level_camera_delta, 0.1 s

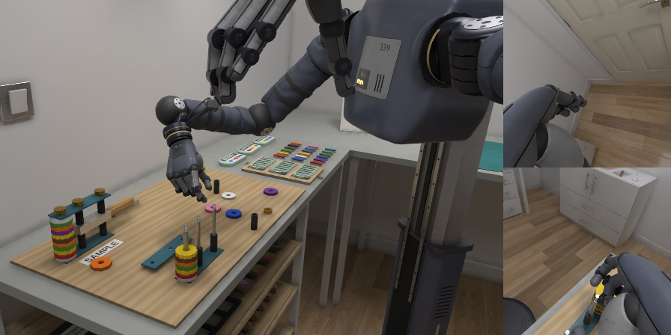R -83 399 885, 46 89 -2, -5 0 -100, 36, tips 15 12 112, 15 82 113, 6 44 74, -10 41 66, -21 39 59. L 33 61 379, 0 100 0, 96 0 29, 96, tips 15 12 123, 21 -106 124, 4 -106 125, -13 -107 122, -28 -104 102. Camera 1423, 1 35 94, 100 -4 0

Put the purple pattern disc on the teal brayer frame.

R520514549499502499499t501500500i500500499m500500500r500500499l500500500 L500500500500500500500
